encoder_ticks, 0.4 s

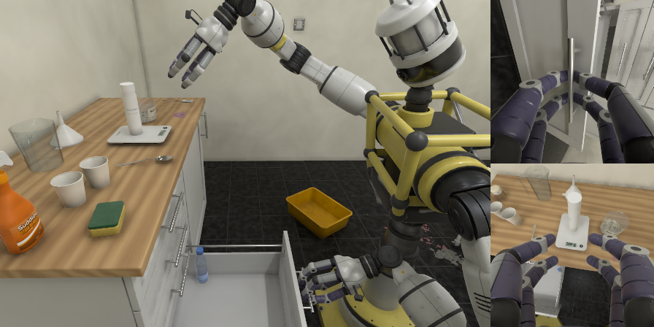R joints 120 21 -74 74 -100 87 -52, 920 -110 961, 66 18 -73, 28 -96 1, 73, tips 30 -49 235, 29 50 235, -29 48 235, -29 -48 235. L joints -17 29 -58 138 -61 -78 -112, 404 198 219, 88 11 -47, 46 6 88, 0, tips 30 6 232, 29 -12 237, -29 -9 235, -29 9 233. Torso joints 317. Camera 561 958 1188, 9 -87 -48, -99 -11 0
3410,2292,1201,2895,905,3034,1456,73,30,-49,235,29,50,235,-29,48,235,-29,-48,235,1852,2378,1386,3616,1348,1165,778,0,30,6,232,29,-12,237,-29,-9,235,-29,9,233,317

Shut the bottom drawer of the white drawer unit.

3412,2288,1202,2885,910,3039,1451,73,30,-49,235,29,49,235,-29,49,235,-29,-48,235,1859,2376,1392,3614,1359,1167,776,0,30,-17,220,29,34,210,-29,33,211,-29,-28,212,317
